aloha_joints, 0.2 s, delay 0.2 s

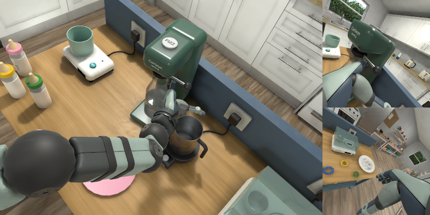R joints 156 -7 67 76 71 -34 -7, 466 65 1296, 0 0 -100, 100 0 0, 81, tips 13 -10 103, 18 89 104, 3 90 105, -11 90 102. L joints 122 23 -22 76 42 17 123, 543 694 1125, 79 58 -21, 60 -79 10, 81, tips 13 31 89, 17 -111 90, 3 -111 90, -11 -111 88. Torso joints 786. Camera 467 241 1683, -1 57 -82, 98 18 12
[2.134, 0.406, -0.384, 1.324, 0.727, 0.305, 2.148, 1.00, 0.013, 0.031, 0.089, 0.017, -0.111, 0.090, 0.003, -0.111, 0.090, -0.011, -0.111, 0.088, 2.725, -0.126, 1.173, 1.323, 1.243, -0.599, -0.122, 1.00, 0.013, -0.010, 0.103, 0.018, 0.089, 0.104, 0.003, 0.090, 0.105, -0.011, 0.090, 0.102, 0.786]

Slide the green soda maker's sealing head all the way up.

[2.152, 0.388, -0.394, 1.345, 0.742, 0.303, 2.128, 1.00, 0.013, 0.031, 0.089, 0.032, -0.110, 0.089, 0.003, -0.111, 0.090, -0.011, -0.111, 0.087, 2.726, -0.109, 1.180, 1.345, 1.243, -0.590, -0.115, 1.00, 0.013, -0.010, 0.103, 0.018, 0.089, 0.104, 0.003, 0.090, 0.105, -0.011, 0.090, 0.102, 0.787]
